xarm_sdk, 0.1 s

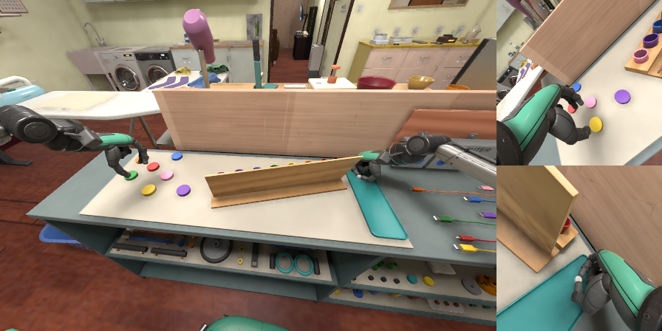R 637 -281 11, -7 -4 -100, 87 49 -8, 3, tips 18 33 106, 18 59 108, 6 43 71, -10 40 63, -22 39 57. L 440 429 139, 1 1 -100, -100 9 0, 45, tips 15 -17 124, 24 -77 125, 6 -77 125, -10 -40 66, -22 -39 60. Base. Head 12 34. Camera 159 18 464, 71 17 -68, 20 -98 -3
right.set_servo_cartesian([637.2, -281.1, 10.7, -175.5, -0.1, 119.3])
right.set_gripper_position(25)
right.move_thumb(17.5, 33.5, 105.6)
right.move_index(18.2, 59.2, 107.5)
right.move_middle(6.4, 43.4, 70.8)
right.move_ring(-10.1, 40.2, 62.7)
right.move_little(-21.6, 39.3, 56.8)
left.set_servo_cartesian([440.2, 429.2, 139.2, -179.7, 0.6, -95.4])
left.set_gripper_position(397)
left.move_thumb(15.1, -16.9, 124.1)
left.move_index(23.8, -76.5, 125.3)
left.move_middle(6.0, -76.8, 125.3)
left.move_ring(-10.2, -39.9, 65.8)
left.move_little(-21.7, -38.9, 59.6)
base.move(0.0, 0.0, 0.0)
head.move(11.6, 33.6)

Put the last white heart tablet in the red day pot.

right.set_servo_cartesian([637.4, -281.1, 25.9, -175.5, -0.1, 119.3])
right.set_gripper_position(0)
right.move_thumb(17.5, 37.4, 104.5)
right.move_index(19.2, 52.7, 105.0)
right.move_middle(6.4, 43.4, 68.6)
right.move_ring(-10.1, 40.2, 60.0)
right.move_little(-20.6, 40.3, 55.2)
left.set_servo_cartesian([440.4, 429.1, 139.1, -179.8, 0.6, -95.4])
left.set_gripper_position(399)
left.move_thumb(15.1, -17.0, 124.1)
left.move_index(23.8, -76.6, 125.2)
left.move_middle(6.0, -76.9, 125.3)
left.move_ring(-10.2, -39.8, 65.8)
left.move_little(-21.4, -38.9, 59.6)
base.move(0.0, -0.1, 0.0)
